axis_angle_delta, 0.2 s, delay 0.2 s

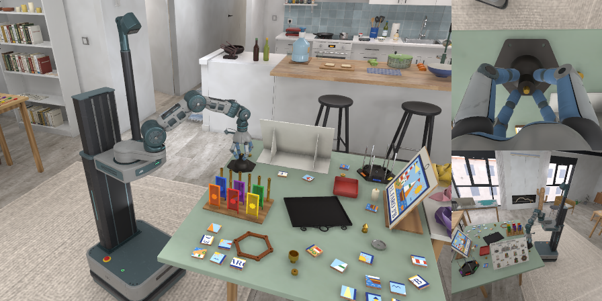R 470 484 872, 0 0 -100, 48 88 0, 41, tips 0 -31 156, 30 0 157, 0 30 157, -30 0 157. Base. Camera 1457 -985 1801, -54 71 -45, 80 60 0

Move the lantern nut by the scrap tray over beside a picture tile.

position: 0.0 -0.1 1.3; gripper: 5.2; thumb: 0.0 -0.5 0.0; index: 0.5 0.0 0.0; middle: 0.0 0.6 0.0; ring: -0.6 0.0 0.0
base: 0.0 0.0 0.0
